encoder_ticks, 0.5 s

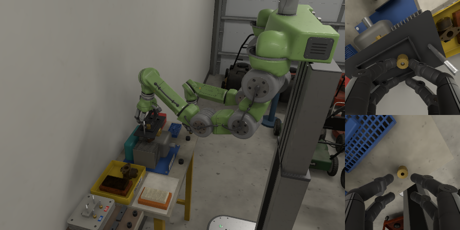R joints 12 -35 71 57 140 126 -106, 383 -243 902, -12 10 -99, -64 -77 0, 28, tips 19 -22 147, 18 22 147, -18 22 147, -18 -22 147. L joints -19 13 44 65 122 148 18, 566 26 1076, 13 -8 -99, 52 86 0, 17, tips 18 16 147, 18 -17 148, -18 -13 147, -18 13 147. Torso joints 838. Base. Camera 156 1040 1771, 23 -83 -51, -96 -27 0
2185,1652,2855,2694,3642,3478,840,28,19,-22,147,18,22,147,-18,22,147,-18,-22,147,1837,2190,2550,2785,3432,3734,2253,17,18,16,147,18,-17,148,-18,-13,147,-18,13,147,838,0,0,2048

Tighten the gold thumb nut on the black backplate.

2185,1651,2856,2695,3642,3479,840,28,19,-22,147,18,22,147,-18,22,147,-18,-22,147,1852,2171,2623,2698,3496,3727,1859,0,19,-3,138,18,11,133,-18,11,134,-18,-11,134,838,0,0,2048
